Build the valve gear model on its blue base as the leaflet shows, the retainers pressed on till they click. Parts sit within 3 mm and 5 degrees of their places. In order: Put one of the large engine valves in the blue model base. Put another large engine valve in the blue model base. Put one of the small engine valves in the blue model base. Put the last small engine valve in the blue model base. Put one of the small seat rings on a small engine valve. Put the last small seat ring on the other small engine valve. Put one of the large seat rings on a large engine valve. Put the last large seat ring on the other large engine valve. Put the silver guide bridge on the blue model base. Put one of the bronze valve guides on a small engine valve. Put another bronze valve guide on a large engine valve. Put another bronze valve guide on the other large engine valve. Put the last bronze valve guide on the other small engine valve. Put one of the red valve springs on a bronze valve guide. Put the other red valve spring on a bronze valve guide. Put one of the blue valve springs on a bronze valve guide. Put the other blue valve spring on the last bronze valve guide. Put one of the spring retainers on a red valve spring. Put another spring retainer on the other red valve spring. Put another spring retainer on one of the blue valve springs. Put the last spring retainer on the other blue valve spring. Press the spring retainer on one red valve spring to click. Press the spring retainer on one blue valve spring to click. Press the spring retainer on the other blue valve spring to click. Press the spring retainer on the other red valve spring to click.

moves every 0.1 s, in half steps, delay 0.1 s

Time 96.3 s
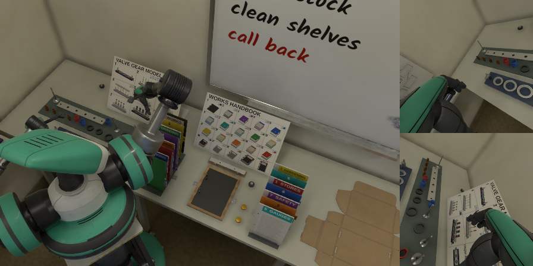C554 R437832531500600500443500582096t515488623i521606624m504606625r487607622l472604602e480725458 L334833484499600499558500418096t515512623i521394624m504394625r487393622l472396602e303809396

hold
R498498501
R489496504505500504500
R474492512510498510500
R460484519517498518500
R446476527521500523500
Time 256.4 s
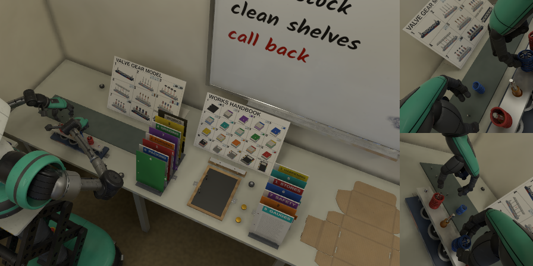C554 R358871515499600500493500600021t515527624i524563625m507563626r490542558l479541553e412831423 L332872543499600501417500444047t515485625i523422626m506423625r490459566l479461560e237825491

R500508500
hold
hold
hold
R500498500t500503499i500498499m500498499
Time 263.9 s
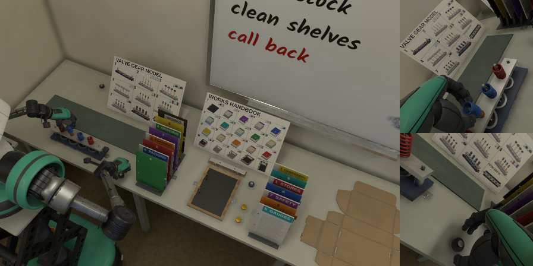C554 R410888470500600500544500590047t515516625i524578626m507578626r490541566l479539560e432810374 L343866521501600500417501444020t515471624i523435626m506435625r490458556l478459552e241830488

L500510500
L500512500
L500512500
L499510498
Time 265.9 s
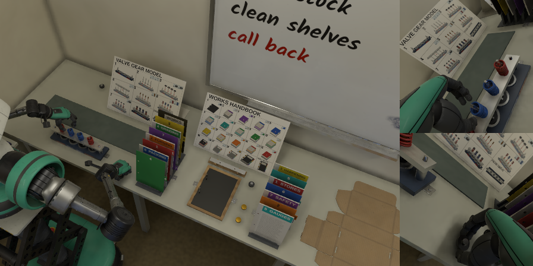C554 R411894470500600500544500590025t515525625i524566626m506565626r490541566l479539560e430813375 L342867523501600500417501444030t515476625i524431625m506431625r490458556l478458551e240829487

Rt500505499i500498500m500497499 L472468554499498503500r500501507l501501504
Rt500510498i499497499m500496498r500500499l500500499 L470496557l500500502
Rt501514496i499496498m500494497r500500497l500500497 L471522555501500502500r500501504l500500502
Ri499495498l501500497 L475542546r500500502
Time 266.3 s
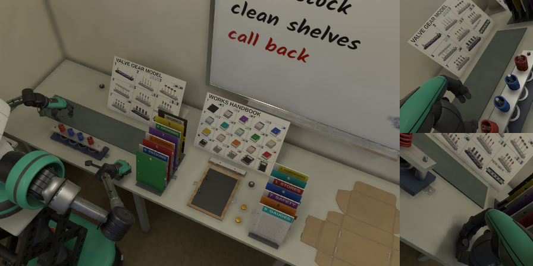C554 R411894470500600500544500590023t515525625i524564626m506563626r490541565l479539559e430813375 L335862536500600500418500443040t515481625i524426625m506426625r490460564l478460556e238825491

Rt501514497i499494498m500493498r500500497 L482548537501500502500r500500502
Rr500500497l501501498 L487540526l500500502
Rl500500498 L492526515
L497512506
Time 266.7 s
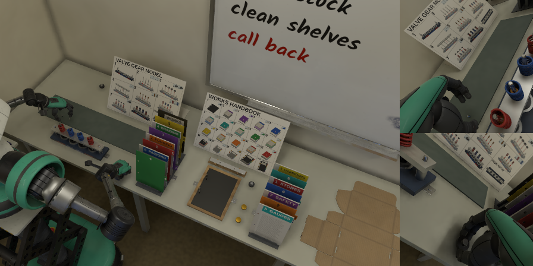C554 R411894470500600500544500590022t515526625i524563625m507562626r490540562l479540556e430813375 L332871543499600500417500444040t515481625i524426625m506426625r490460566l478460558e237825491

Rm499494498r500500497l500500498
L500500500l501501501
hold
R500502500r500501498l500501498
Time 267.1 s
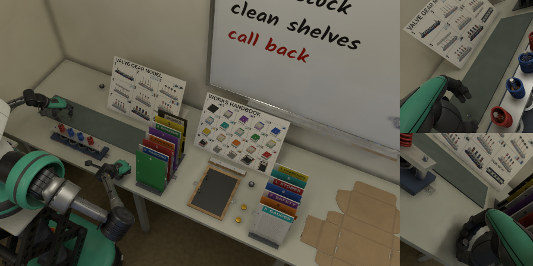C554 R411894470500600500544500590022t515526625i524563625m506562626r490540559l479540554e430813375 L331872543499600500417500444040t515481625i524426625m506426625r490460566l478461559e237825491

R497494504502498499500
R491482509502496499500
R477464521500492500500r499501499l500501499
R464452534498486501500e506502524
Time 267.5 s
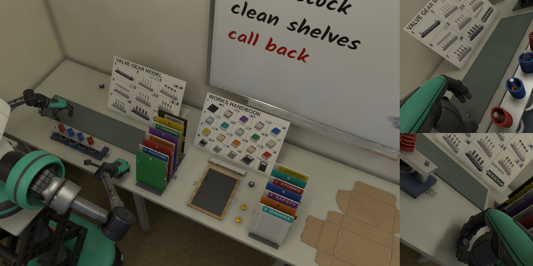C554 R409891472500600500542500591022t515526625i524563625m506563626r490541557l478541552e431813375 L331872543499600500417500444040t515481625i524426625m506426625r490460566l479461560e237825490

R450444546500482500500e504510537
R442438557500478500500r500501499
R435438560499476503500
R435438560499474503500
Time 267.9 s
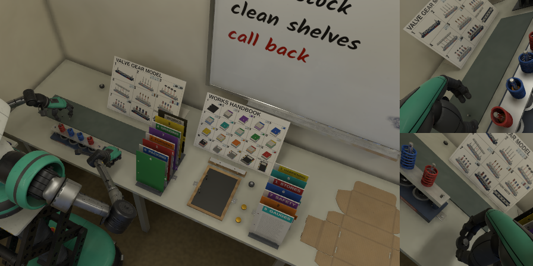C554 R398879482500600500528500596022t515526625i524563625m506563626r490542556l478542551e431815383 L331872543499600501417500444040t515481625i524426625m506426625r490460566l479461560e237825490

R435438560499474503500
R434440563501476502500
R434446563501476502500
R435452560500476500500
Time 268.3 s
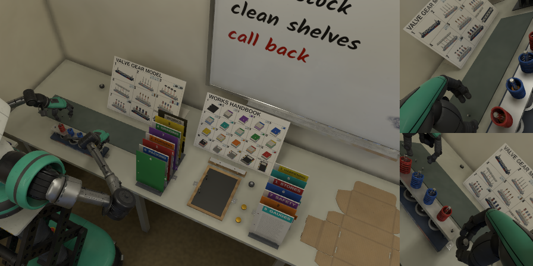C554 R384866496498600499510501599022t515526625i524563625m506563626r490542556l478542551e428821397 L331872543499600501417500444040t515481625i524426625m506426625r490460566l479461560e237825490

R443468554500478500500
R453486544501482502500
R470500528499488503500
R484508516501494502500
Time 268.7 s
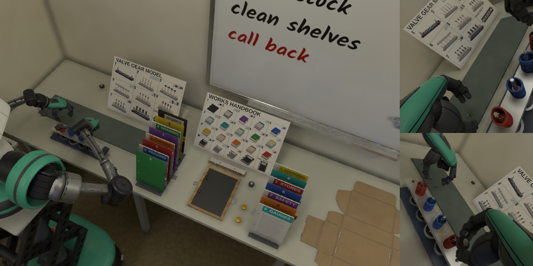C554 R372861507498600498495501600022t515526625i524563625m506563626r490542556l478542551e423824413 L331872543499600500417500444040t515481625i524426625m506426625r490460566l479461560e237825490

R492508507
R496502502500498500500
hold
hold
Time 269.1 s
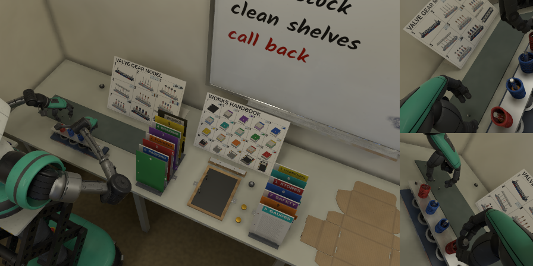C554 R371862509498600498492502600022t515526625i524563625m506563626r490542556l478542551e422825415 L331872543499600501417500444040t515481625i524426625m506426625r490460566l479461560e237825490

hold
R499500498501502497500
R499502498502502495500
R499506498502500495500
R500510500
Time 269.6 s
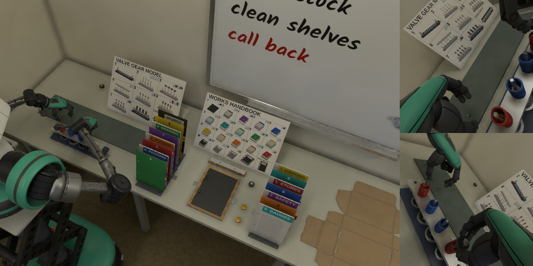C554 R371862509500600499493501600022t515526625i524563625m506563626r490542556l478542551e421825416 L331872543499600500417500444040t515481625i524426625m506426625r490460566l479461560e237825490

R500512500
R500512500
R500510500
R500510500
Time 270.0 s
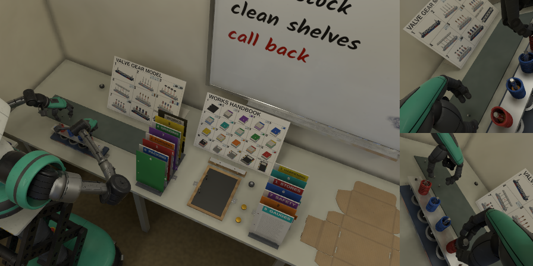C554 R371865509501600499493501600022t515526625i524563625m506563626r490542556l478542551e421826415 L331872543499600500417500444040t515481625i524426625m506426625r490460566l479461560e237825490

R500510500
R500508500e503496501
hold
hold
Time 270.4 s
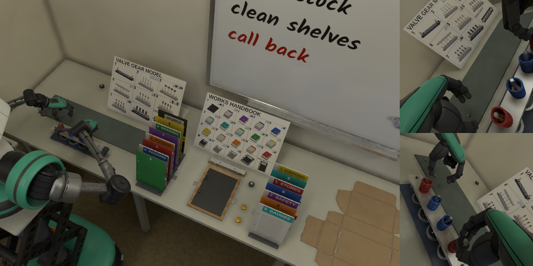C554 R371867509501600499493501600022t515526625i524563625m506563626r490542556l478542551e421826415 L331872543499600501417500444040t515481625i524426625m506426625r490460566l479461560e237825490

Rt500511498i499495499 L506498511500496500500t500501500i500499500m500499500
Rt500505499i500498499m500498499 L511496528500494500500t500503500i500497500m500496500
Rt500499500i500501500m500501500 L519494551500490500500
R500496500t500499500i500501500 L524492569500486500500
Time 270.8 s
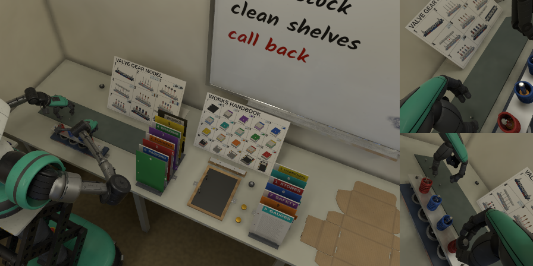C554 R371867509501600499493501600023t515526625i524564626m506563626r490542556l478542551e421826415 L333872547499600500419500441044t515483625i524424625m506423625r490460566l479461560e239825491

R502486499t500498500i500502500m500502500 L529490578500484500500i500499500
R505472497t500498500i500502500m500502500 L528488576503484501500
R515456490500502500500t500496500i500504500m500505500r500500501 L522490557503486501500
R528446480500504500500t500492499i500509500m500511499r500498503l500500503 L513494536
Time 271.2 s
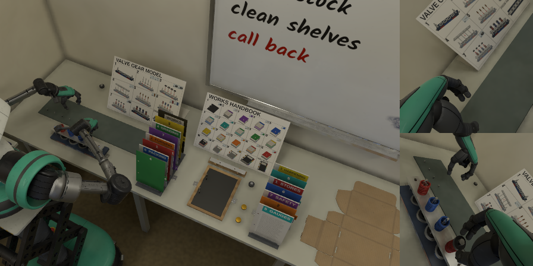C554 R372863508501600499493501600028t515523625i524566626m506566626r490542556l478542551e422825415 L339870563499600500427499432047t515484625i524423625m506422625r490460566l479461560e252826497

R551448468500506500500t500492499i500511500m500512499r500498506l500498505 L505498518502496499500
R570458457500506500500t500495499r500499504l500499503 L503498505
R583472448500508500500r500500503l501498505
R587482446499510503500m500501500r500500502
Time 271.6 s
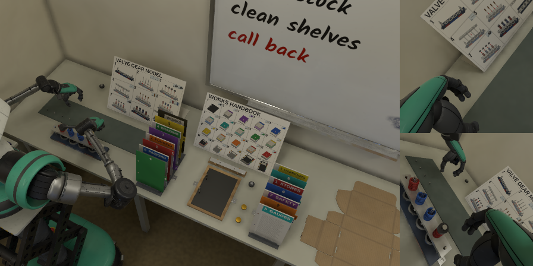C554 R384853501501600500498500600047t515516624i524577626m506578625r490541561l478540555e429819407 L340869567499600501429500430047t515484625i524423625m506422625r490460566l479461560e256826499

R584486450499508503500
R574488455500508500500r500500502l500500502
R553492467r500500502
R534496479500504500500r500500502
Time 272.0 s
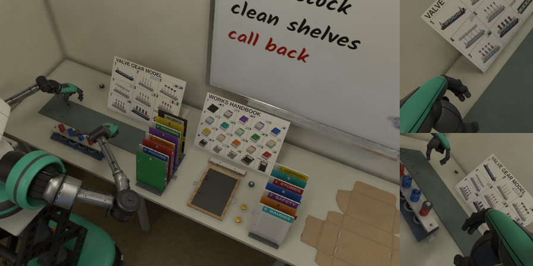C554 R401850490500600500504500600047t515516624i524578626m506578625r490541564l478539559e436808390 L340869567499600501429500430047t515484625i524423625m506422625r490460566l479461560e256826499

R518498490r500500502
hold
hold
hold
B503500500
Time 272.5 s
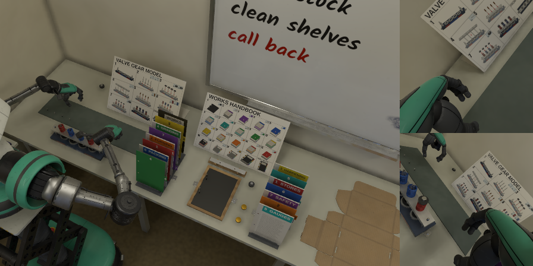C554 R404850488500600501505499600047t515515624i524578626m506578625r490540566l478539560e437804385 L340869567499600501429500430047t515484625i524423625m506422625r490460566l479461560e256826499

B510500502
B519501505
B526501507
L501506506498500501500 B530501507
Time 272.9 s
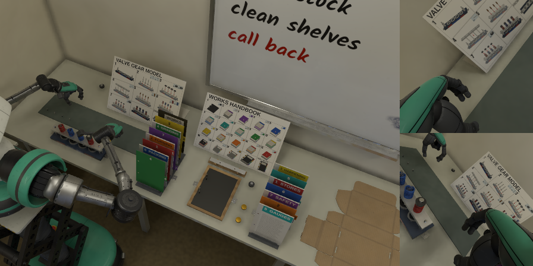C554 R405849492500600501505499600047t515515624i524578626m506578625r490540566l478539560e439804390 L341869570500600501429501430047t515484625i524423625m506422625r490460566l479461560e257826502

B530500507
R499498498 B527500507
B519500505
B509501502
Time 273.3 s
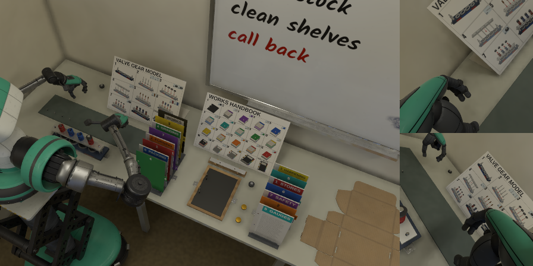C554 R409850506500600500503500600047t515515624i524578626m506578625r490540566l478539560e445804404 L343870583499600500431499428047t515484625i524423625m506422625r490460566l479461560e261826512

hold
hold
hold
hold
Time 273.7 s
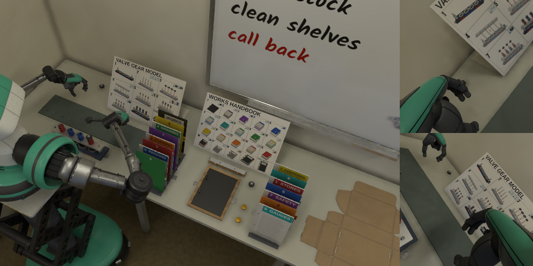C554 R409849508500600500502500600047t515515624i524578626m506578625r490540566l478539560e446804407 L343869584499600501431500428047t515484625i524423625m506422625r490460566l479461560e261826514

hold
hold
hold
hold
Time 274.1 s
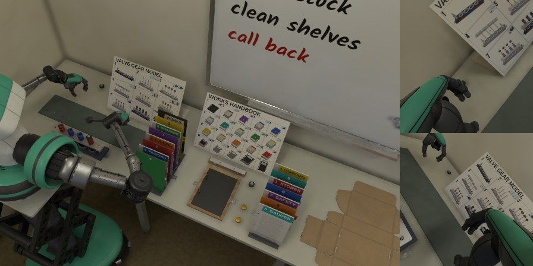C554 R410850508500600500502500600047t515515624i524578626m506578625r490540566l478539560e446804407 L343870585499600500431500428047t515484625i524423625m506422625r490460566l479461560e261826514

R500498500 L500498500
Re503506501 L500498500e497506504
R500498500e504512503 L500498500e497514506
Re506516503 Le495522507
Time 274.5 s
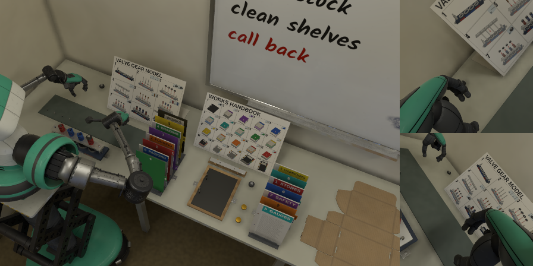C554 R409849508500600500502500600047t515515624i524578626m506578625r490540566l478539560e446805407 L343869584499600501431500428047t515484625i524423625m506422625r490460566l479461560e261826515

Re507518505 Le496524509
Re508524507 L500496500e495528512
Re509526509 Le496532514
Re509528509 Le497534515
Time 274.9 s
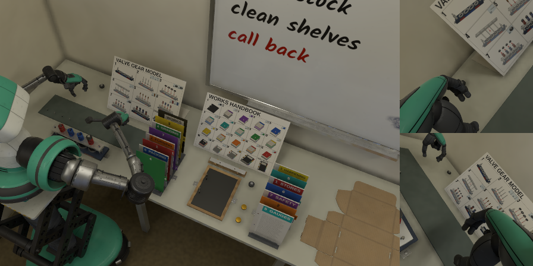C554 R409849508500600500502500600047t515515624i524578626m506578625r490540566l478539560e448809408 L343869584499600501431500428047t515484625i524423625m506422625r490460566l479461560e260831516

Re510528510 Le495534516
Re510530510 Le496534518
Re508532511 L500498500e498536517
Re508530511 Le500534516
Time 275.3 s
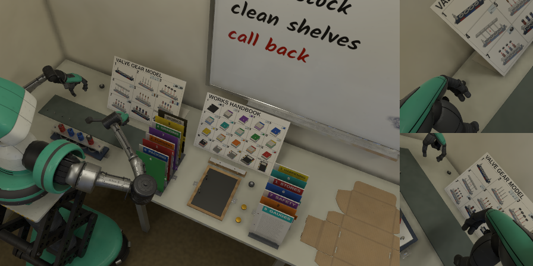C554 R409849508500600501502499600047t515516624i524578626m506578625r490540566l478539560e450815410 L343869584499600501431500428047t515484625i524423625m506422625r490460566l479461560e259839520

R502500499e508528511 Le500530516
Re506524511 L500500500e500524513
Re505520509 L500500500e500520509
R500500500 Le501514506
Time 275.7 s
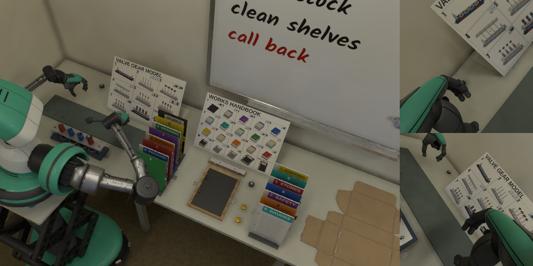C554 R410849508500600500502500600047t515516624i524578626m506578625r490540566l478539560e452821412 L343869585499600501431500428047t515484625i524423625m506422625r490460566l479461560e259846523

L499502498
hold
hold
hold
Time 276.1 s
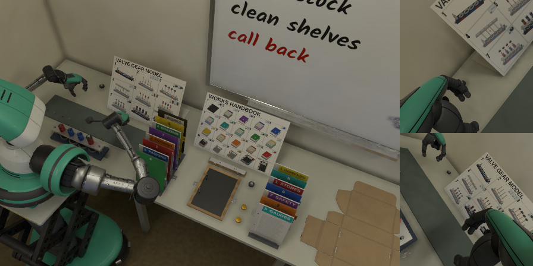C554 R410849508500600501502499600047t515516624i524578626m506578625r490540566l478539560e452823413 L343869585499600501431500428047t515484625i524423625m506422625r490460566l479461560e259847524

hold
L505506509
L511512521
L520520537500498500500
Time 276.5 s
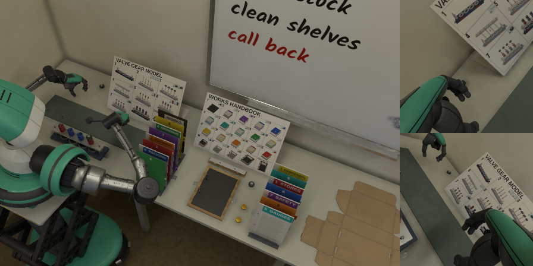C554 R410849508500600501502499600047t515516624i524578626m506578625r490540566l478539560e452823413 L344870585499600501431500428047t515484625i524423625m506422625r490460566l479461560e260847524

L529528553
L539534568500496500500
L545540578
L546544584502496499500
